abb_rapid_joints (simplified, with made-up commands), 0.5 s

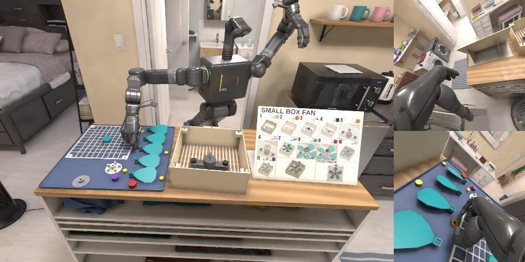R joints 101 122 -96 111 77 -56 17, 273 -609 32, 0 0 -100, 91 -41 0, 18, tips 17 23 107, 17 70 108, 6 44 75, -10 40 66, -22 39 60. L joints 17 136 47 104 133 -92 43, 262 239 442, 0 0 -100, -100 0 0, 96, tips 15 12 123, 21 -106 124, 4 -106 125, -13 -107 122, -28 -104 102. Torso joints 272. Base. Camera 1128 -680 640, -76 35 -55, 40 92 3
T_ROB_R: MoveAbsJ [101.1,121.5,-96.3,111.2,76.5,-56.1,17.0], v10, fine, tool0;
T_ROB_R: g_MoveTo 18.4;
T_ROB_R: Set_thumb [16.6,23.5,106.8];
T_ROB_R: Set_index [17.0,70.2,107.8];
T_ROB_R: Set_middle [6.1,43.6,74.6];
T_ROB_R: Set_ring [-10.0,40.2,66.1];
T_ROB_R: Set_little [-21.7,38.8,59.9];
T_ROB_L: MoveAbsJ [17.1,135.6,47.0,104.4,133.2,-91.9,42.6], v10, fine, tool0;
T_ROB_L: g_MoveTo 96.0;
T_ROB_L: Set_thumb [15.0,12.0,123.1];
T_ROB_L: Set_index [21.1,-105.7,124.2];
T_ROB_L: Set_middle [4.0,-106.2,125.3];
T_ROB_L: Set_ring [-12.6,-106.9,121.5];
T_ROB_L: Set_little [-28.2,-104.4,102.2];
Set_torso [271.7];
Set_base [0.0,0.0,0.0];

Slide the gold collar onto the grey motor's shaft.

T_ROB_R: MoveAbsJ [100.4,121.2,-100.0,110.4,75.0,-51.9,17.5], v50, fine, tool0;
T_ROB_R: g_MoveTo 18.7;
T_ROB_R: Set_thumb [16.6,23.3,106.9];
T_ROB_R: Set_index [16.3,70.8,107.6];
T_ROB_R: Set_middle [5.9,42.9,74.3];
T_ROB_R: Set_ring [-10.0,40.2,65.4];
T_ROB_R: Set_little [-21.5,38.8,60.0];
